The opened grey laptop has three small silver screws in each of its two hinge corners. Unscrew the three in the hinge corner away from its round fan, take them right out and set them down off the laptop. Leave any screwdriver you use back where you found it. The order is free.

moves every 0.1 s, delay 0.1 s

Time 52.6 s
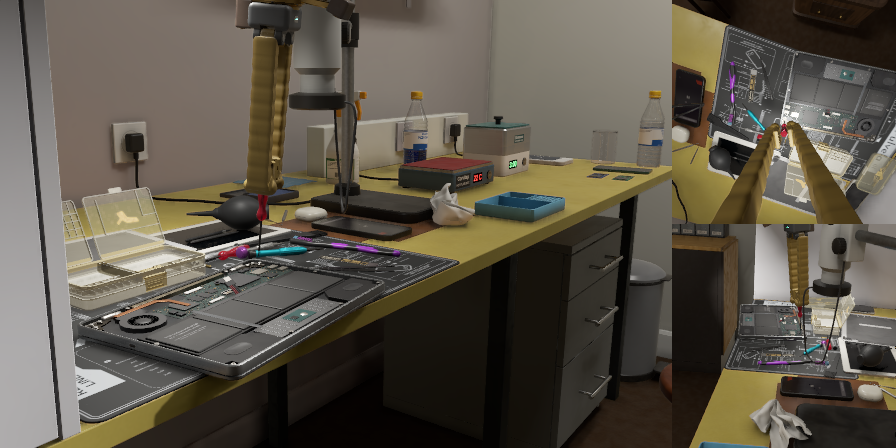C512 R470535480490599507465503406012

R501499500499509500500
hold
hold
R500506500
R500511500500497500500
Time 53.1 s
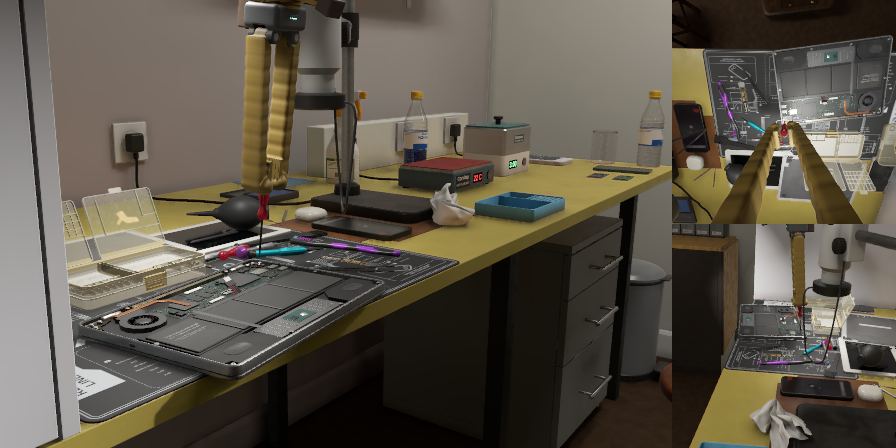C512 R471535480491599507451502413012

R500508500502482499500
R500502500503465498500
R500502500504457497500
R500502500504455497500
R499502500504455497500
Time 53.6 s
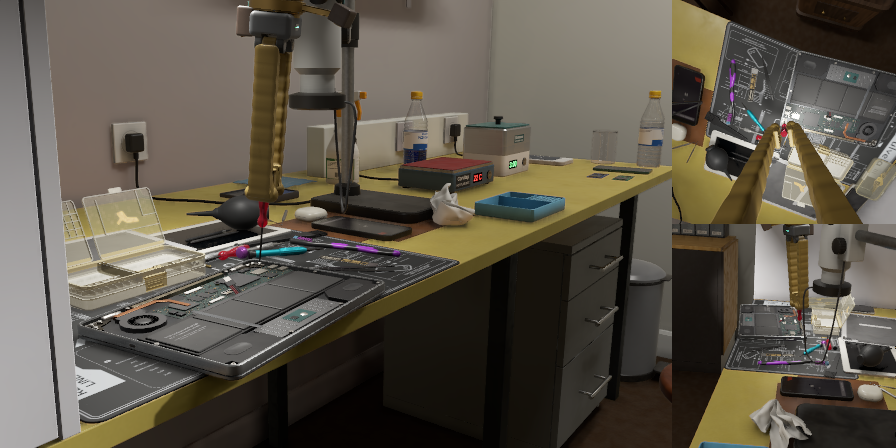C512 R471537480490599507501508400012

R499502500504456496500
R499502499504456496500
R500502499504455497500
R500502500504455497500
R500502500504455497500
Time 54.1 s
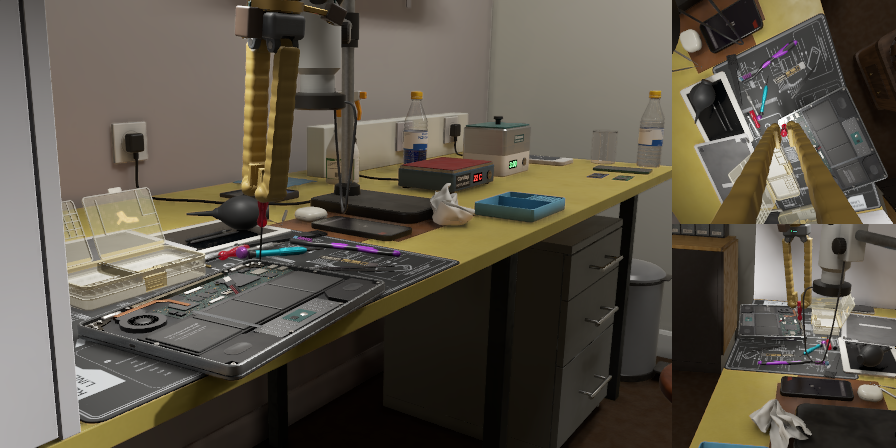C512 R470537479491599508574512434012

R500502500504455497500
R500502499504455497500
R500502499504455496500
R500502499504456496500
R500502500504456497500
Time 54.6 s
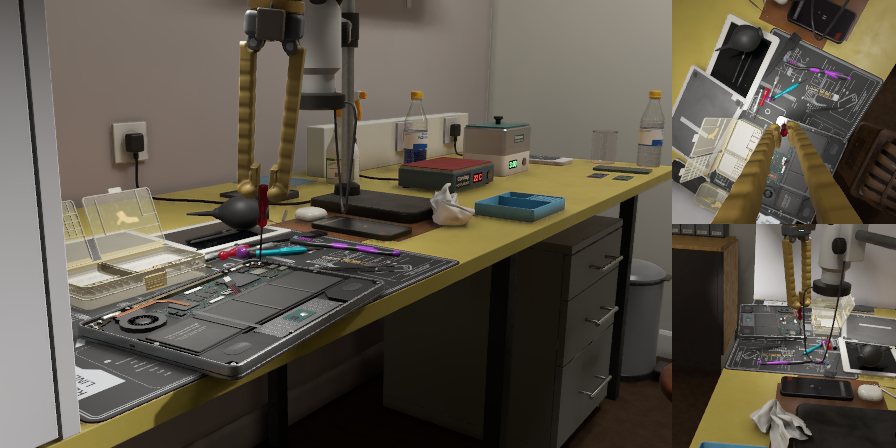C512 R470537479491599508599508511012

R500502500504455497500
R500502500504455496500
R500502500504455496500
R500502500504455497500
R501502499504455497500
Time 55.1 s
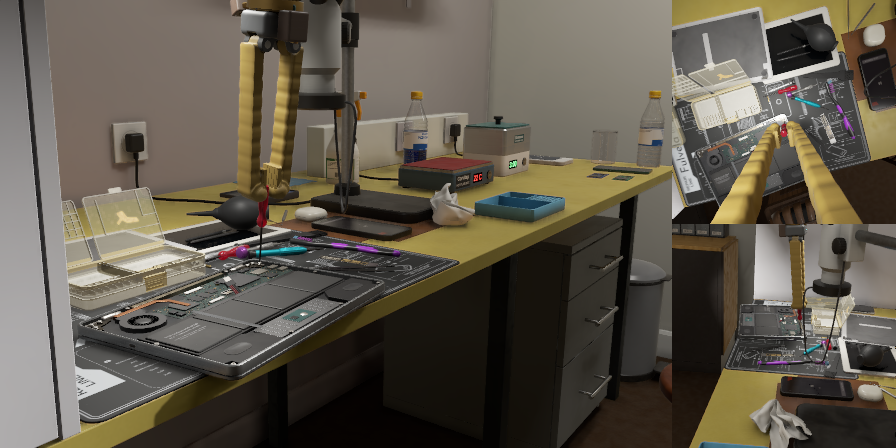C512 R470537479491599507559500581012

R500502499504456497500
R500502500504456497500
R500502500504455497500
R500502500504455497500
R500502500504455497500
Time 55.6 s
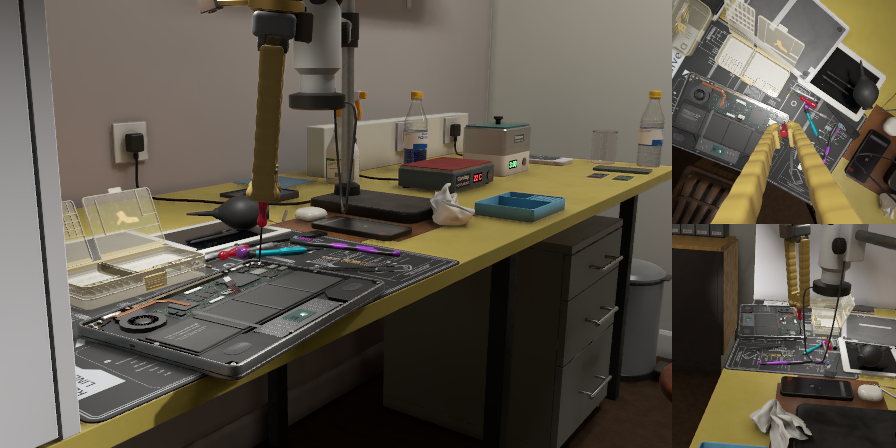C512 R470537479491599507488492599012

R500502500504455497500
R501502500505455497500
R500502500505455497500
R500502500504455497500
R500502500504456497500
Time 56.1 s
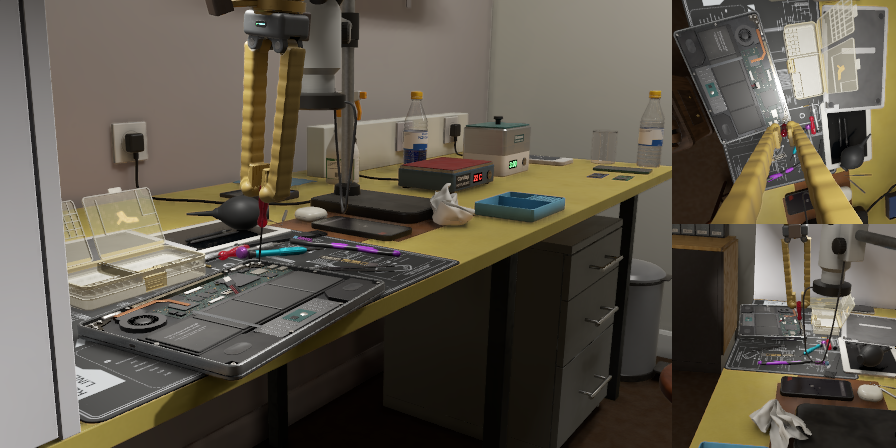C512 R471537479491599507419488557012

R500502500504456497500
R500502500504455497500
R500502500504455497500
R500502500504455497500
R500501500504458497500
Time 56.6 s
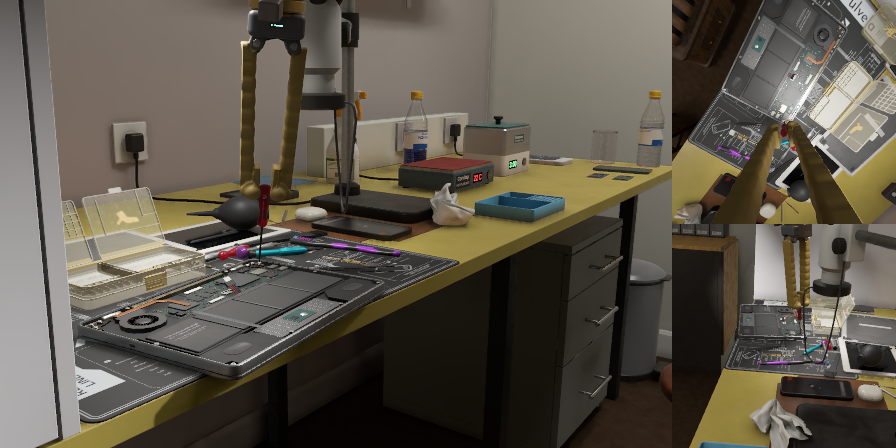C512 R471537479491599507403493478012

R500496500502474498500
R500491500500493500500
R500491500498516501500
R500496500497535502500
R500500500496543503500
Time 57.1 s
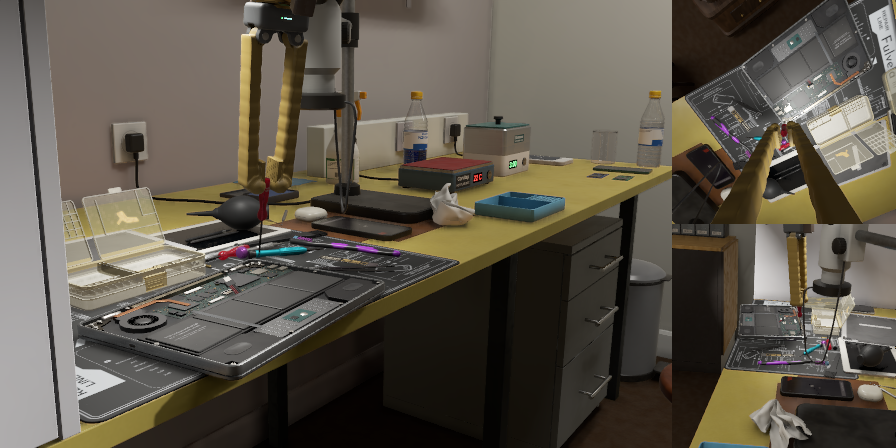C512 R471535479491599507410495457012

R500500499496544503500
R500500499496543503500
R500499500496543503500
R500499500496544503500
R500500500496544503500
